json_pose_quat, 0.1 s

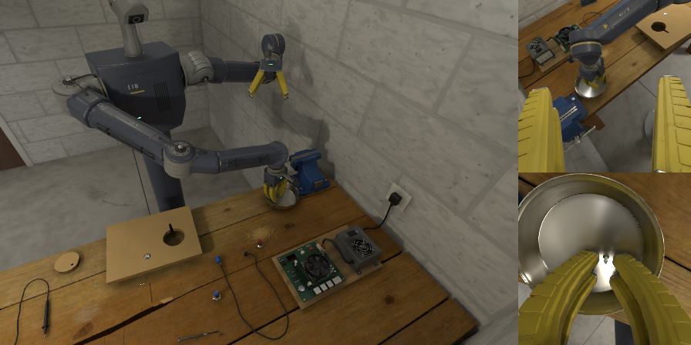R 550 285 14, 4 5 -100, 17 -98 -5, 16. L 351 380 370, 60 -56 -58, -71 -70 -5, 110. Camera 1117 -295 871, -57 48 -67, 62 79 4
{"right": {"position": [0.550, 0.285, 0.014], "rotation": [0.025, -0.996, -0.087, -0.023], "gripper": 0.016}, "left": {"position": [0.351, 0.380, 0.370], "rotation": [0.155, 0.816, -0.352, 0.432], "gripper": 0.110}}

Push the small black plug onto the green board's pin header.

{"right": {"position": [0.551, 0.285, 0.022], "gripper": 0.014}, "left": {"position": [0.351, 0.380, 0.369]}}
